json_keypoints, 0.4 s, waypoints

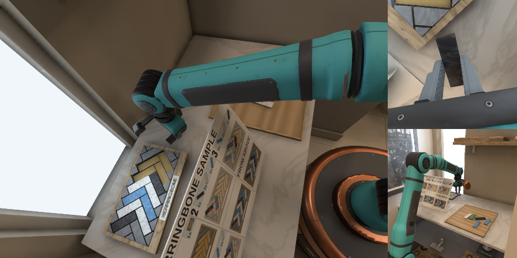R 827 -59 81, 0 -1 -100, 85 -53 0, 24. Base. Camera 623 198 649, 22 -43 -88, -97 -21 -14
{"arm": {"points": [827.7, -58.3, 200.6, 808.4, -47.4, 80.6, 845.9, -70.8, 80.6]}, "base": [0.0, 0.0, 0.000]}

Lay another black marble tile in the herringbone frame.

{"arm": {"points": [890.0, 37.9, 191.0, 882.7, 45.2, 71.1, 897.1, 31.3, 71.0]}}
